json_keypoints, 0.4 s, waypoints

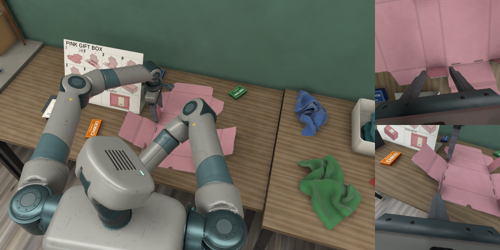R 466 123 823, 72 9 -69, 12 -99 0, 0. L 751 114 831, 0 0 -100, -100 4 0, 77. Base. Camera -183 -219 1972, 60 12 -79, 16 -99 -3
{"right": {"points": [379.8, 111.4, 905.5, 465.2, 132.4, 823.2, 467.7, 112.6, 823.2]}, "left": {"points": [751.3, 113.9, 950.9, 703.0, 115.7, 830.9, 799.5, 111.5, 830.9]}, "base": [0.0, 0.0, 0.000]}

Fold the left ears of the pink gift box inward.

{"right": {"points": [392.1, 111.0, 908.6, 478.0, 132.1, 827.0, 480.5, 112.1, 826.9]}, "left": {"points": [742.8, 113.3, 952.3, 695.0, 116.3, 832.2, 791.6, 112.1, 832.5]}, "base": [0.1, 0.2, 0.000]}
